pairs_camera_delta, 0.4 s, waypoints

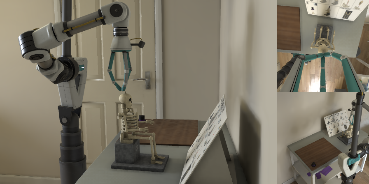R -63 -17 1217, 2 99 16, -59 14 -79, 0, tips 0 -4 200, 7 4 200, -6 4 201. Camera 485, -3 -99 -16

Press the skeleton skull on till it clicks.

position x=+0 y=+6 z=+2 rotation rx=-0.1 ry=+0.1 rz=+0.0 grip=+1 thumb thumb_x=+0 thumb_y=+6 thumb_z=-2 index index_x=-7 index_y=-4 index_z=-3 middle middle_x=+9 middle_y=-5 middle_z=-3
